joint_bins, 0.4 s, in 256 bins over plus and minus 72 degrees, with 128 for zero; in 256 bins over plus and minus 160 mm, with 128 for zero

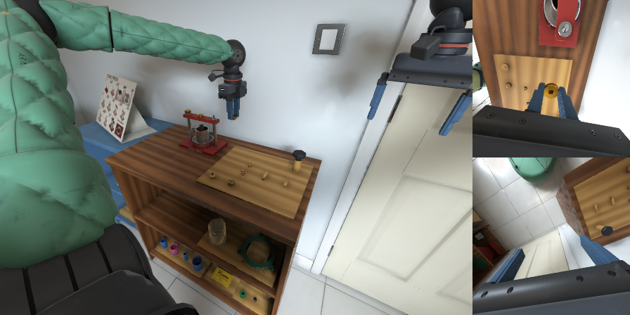R joints 114 24 -86 104 -65 97 -97, 638 62 1110, 0 0 -100, 0 100 0, 110. L joints -14 120 12 107 117 -78 -64, 652 562 993, 0 -1 -100, 100 8 0, 26. Torso joints 481. Camera 126 65 1261, 62 57 -54, 68 -74 0

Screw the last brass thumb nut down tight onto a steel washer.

128 128 128 128 128 128 128 255 137 132 113 118 134 128 178 47 127
